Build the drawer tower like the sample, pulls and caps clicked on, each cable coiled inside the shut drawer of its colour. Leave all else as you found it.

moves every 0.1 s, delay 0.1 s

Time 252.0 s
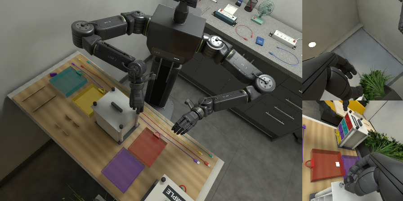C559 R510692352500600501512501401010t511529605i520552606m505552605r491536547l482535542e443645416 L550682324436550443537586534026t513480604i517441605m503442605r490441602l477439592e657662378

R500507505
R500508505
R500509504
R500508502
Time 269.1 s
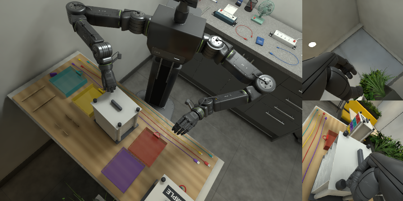C559 R476696379500600500537500407000t518537568i516532601m505536562r492534555l481533551e425655463 L551682324435550443537586534026t513480604i517441605m503442605r490441602l477439592e657662378

R499489505i500498499
R499483504
R501481504i501494497
R501486502i500501501
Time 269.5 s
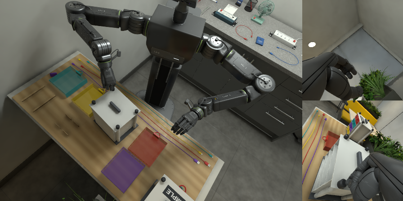C559 R476691381500600500537500407000t518537568i516532601m505536562r492534555l481533551e425654464 L550682324436550443538586534026t513480604i517441605m503442605r490441602l477439592e657662378

R501492500i499506503
Ri499506503
hold
Ri500502501
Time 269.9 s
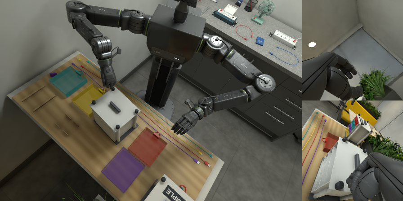C559 R476689380500600500537500407000t518537568i515539604m505536562r492534555l481533551e425653463 L550682324436550443538586534026t513480604i517441605m503442605r490441602l477439592e657662378

hold
hold
hold
hold
hold
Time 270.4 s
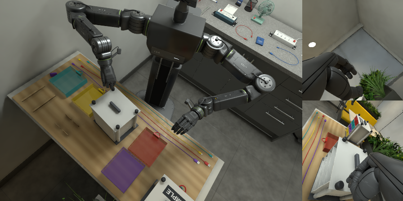C559 R476689380500600500537500407000t518537568i515540605m505536562r492534555l481533551e425653463 L550682324436550442538586534026t513480604i517441605m503442605r490441602l477439592e657662378

R501500501
hold
R501500501
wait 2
Le501505501
Le501514503
Le502524506
